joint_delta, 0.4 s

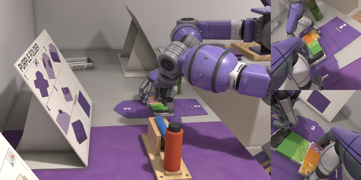R joints 121 32 -90 113 48 -85 83, 555 -41 16, 2 0 -100, 100 -1 2, 86, tips 14 -3 124, 21 98 126, 4 97 125, -13 97 122. L joints 119 41 -79 85 110 -73 -49, 557 103 36, 0 5 -100, 1 100 5, 30, tips 16 -16 107, 16 -78 107, 6 -44 74, -9 -40 66. Torso joints 268. Base. Camera 827 1100 481, -15 -93 -35, -99 15 3

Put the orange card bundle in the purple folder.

R499499499499499500500504t500496500i500501500m500503500r500503500 L500500500500500500500501t500500500i500500500m500500499r500500500 B500500500
